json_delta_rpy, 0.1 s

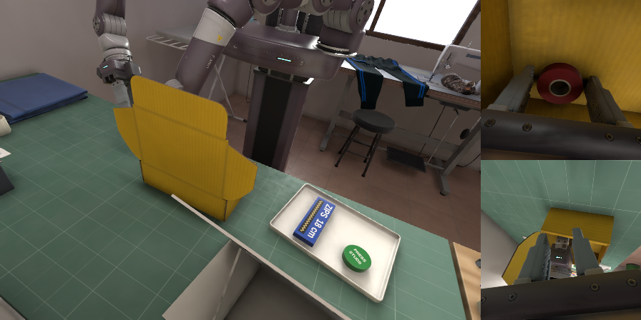R 469 -230 901, 34 53 -78, -92 0 -40, 32. L 514 -54 776, 11 0 -99, 1 100 0, 70. Base. Camera 887 267 1233, -73 -29 -62, -45 89 12

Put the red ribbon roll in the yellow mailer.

{"left": {"position": {"x": 0.1, "y": 0.0, "z": 3.9}}}
